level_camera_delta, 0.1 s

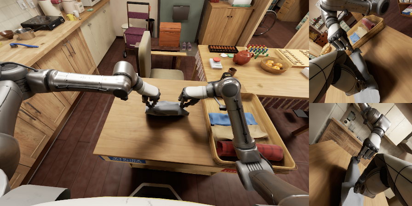R 141 516 406, -32 94 13, -93 -34 13, 0, tips 16 38 136, 19 49 133, 7 48 68, -12 46 60. L -16 516 404, -1 100 9, -100 -1 -1, 0, tips 17 -41 134, 18 -54 135, 7 -49 68, -11 -47 60. Base. Camera 638, 0 78 63, 100 0 0

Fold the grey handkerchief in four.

R500515497t506543478i507467478m500500500r500500500 L500515496500500505501t505462480i508536478m500500500r500500500 B500500500
